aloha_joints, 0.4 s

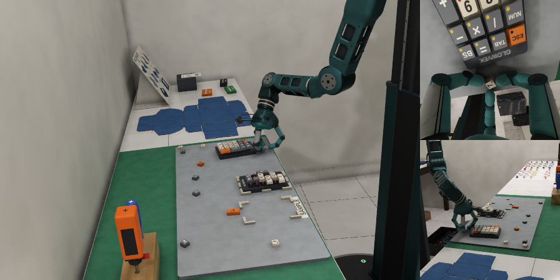R joints 63 12 74 39 -94 79, 302 -281 12, 0 0 -100, -79 -62 0, 24, tips 0 -21 137, 18 10 137, -18 10 136. Torso joints 791. Base. Camera 787 1029 663, -19 -90 -39, -96 25 -9
[1.098, 0.210, 1.284, 0.686, -1.634, 1.371, 0.17, 0.000, -0.021, 0.137, 0.018, 0.010, 0.137, -0.018, 0.010, 0.136, 0.791, 0.000, 0.000, 0.000]

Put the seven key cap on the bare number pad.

[1.098, 0.209, 1.285, 0.687, -1.633, 1.371, 0.08, 0.000, -0.012, 0.137, 0.012, 0.006, 0.137, -0.013, 0.008, 0.136, 0.791, 0.000, 0.000, 0.000]
